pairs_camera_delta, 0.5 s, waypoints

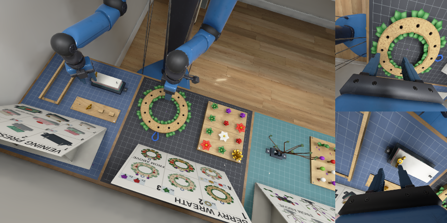R -372 -155 747, -9 33 94, 93 -32 20, 39. L 12 -93 737, -9 33 94, -30 89 -35, 60. Base. Camera 758, 9 -33 -94

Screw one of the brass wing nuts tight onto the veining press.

R: position x=-15 y=-31 z=+10 rotation rx=+1.2 ry=-6.2 rz=-17.9 grip=-1 | L: position x=+0 y=-1 z=+0
